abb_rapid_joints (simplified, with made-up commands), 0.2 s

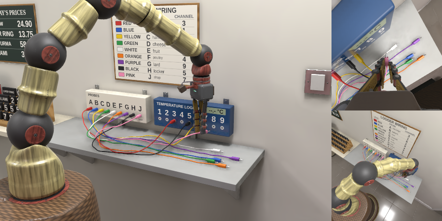R joints 29 17 24 83 0 56 6, 569 -302 96, 0 0 -100, -59 -81 0, 11. Torso joints 146. Base. Camera -636 -837 549, 83 48 -28, 49 -87 -3
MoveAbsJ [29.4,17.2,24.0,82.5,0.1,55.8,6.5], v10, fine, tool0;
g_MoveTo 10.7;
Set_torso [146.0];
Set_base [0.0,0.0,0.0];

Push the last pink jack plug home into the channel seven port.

MoveAbsJ [28.1,18.0,23.7,81.6,0.8,55.9,-10.6], v100, fine, tool0;
g_MoveTo 0.1;
